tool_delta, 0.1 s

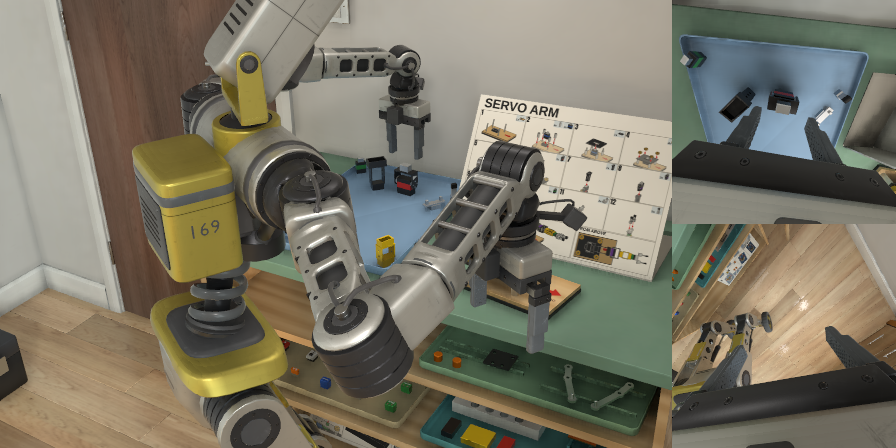R 182 627 912, 0 100 0, 44 0 -90, 110. L 115 762 1799, 0 100 -1, 76 -1 -65, 61. Base. Camera 876, -3 46 89, 100 6 0

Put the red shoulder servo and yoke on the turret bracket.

L501499505501501499500 B500500500
